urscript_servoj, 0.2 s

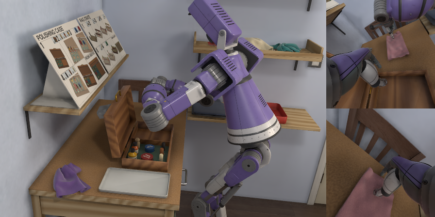R joints 52 7 -22 82 -19 -97 72, 563 -207 15, 0 1 -100, 52 -86 -1, 31, tips 14 14 124, 15 78 125, 6 43 74, -10 40 66. L joints 65 52 -57 130 45 -68 30, 419 98 118, 0 0 -100, -79 62 0, 24, tips 15 -19 124, 15 -74 125, 6 -43 74, -10 -40 66. Torso joints 454. Base. Camera -390 1459 826, 44 -81 -39, -87 -50 5
servoj([0.9011, 0.1257, -0.3753, 1.4279, -0.3358, -1.6880, 1.2647]) # right
rq_move(171) # right
set_thumb([0.014, 0.014, 0.124]) # right
set_index([0.015, 0.078, 0.125]) # right
set_middle([0.006, 0.043, 0.074]) # right
set_ring([-0.010, 0.040, 0.066]) # right
servoj([1.1306, 0.9159, -0.9991, 2.2623, 0.7922, -1.1869, 0.5258]) # left
rq_move(190) # left
set_thumb([0.015, -0.019, 0.124]) # left
set_index([0.015, -0.074, 0.125]) # left
set_middle([0.006, -0.043, 0.074]) # left
set_ring([-0.010, -0.040, 0.066]) # left
set_torso([0.454])
set_base([0.000, 0.000, 0.0000])

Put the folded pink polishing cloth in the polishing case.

servoj([0.8987, 0.1250, -0.3742, 1.4181, -0.3313, -1.6810, 1.2656]) # right
rq_move(177) # right
set_thumb([0.015, 0.016, 0.124]) # right
set_index([0.015, 0.077, 0.126]) # right
servoj([1.1328, 0.9148, -0.9985, 2.2609, 0.7942, -1.1885, 0.5250]) # left
rq_move(191) # left
set_index([0.014, -0.074, 0.125]) # left
set_ring([-0.010, -0.041, 0.066]) # left
